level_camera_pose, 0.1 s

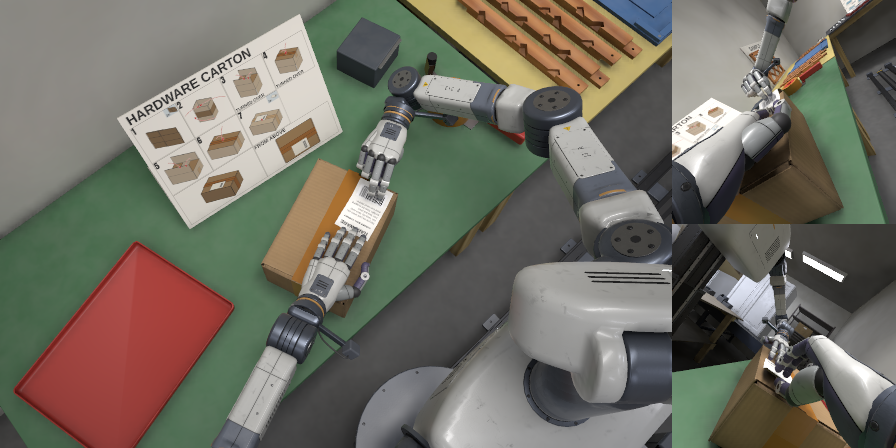R 81 1105 524, -27 71 -66, -26 -71 -66, 7, tips 16 40 122, 24 62 125, 6 62 125, -10 40 66, -21 39 59. L 6 1162 358, 17 91 38, -39 41 -82, 32, tips 56 -92 66, 26 -136 105, 4 -143 111, -17 -134 107, -41 -114 95. Base. Camera 2030, 0 93 38, 100 0 0
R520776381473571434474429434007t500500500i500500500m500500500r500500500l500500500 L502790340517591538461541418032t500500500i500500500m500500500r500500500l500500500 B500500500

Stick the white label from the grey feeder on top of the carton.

R521778382474571434474429434036t498470504i500501500r500500499l499500500 L504793346516593533460536416029t501500500i500499499m500505505r500501501
